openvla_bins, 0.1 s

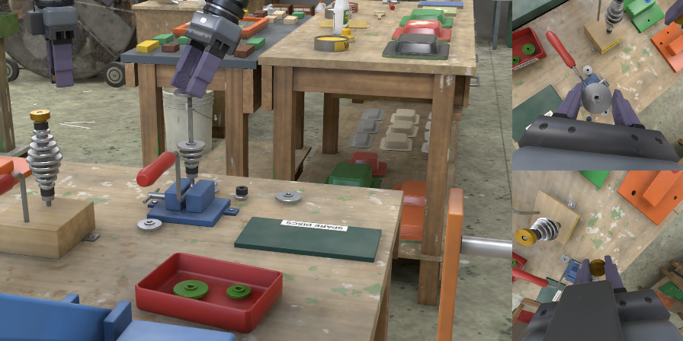R -333 -159 1310, 0 94 33, -47 -29 83, 27. L -114 -143 1285, -43 90 5, -50 -29 82, 54. Base. Camera 513, 0 -94 -33

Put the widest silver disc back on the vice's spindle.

128 128 128 128 128 128 0 128 130 128 128 128 128 120 128 128 128
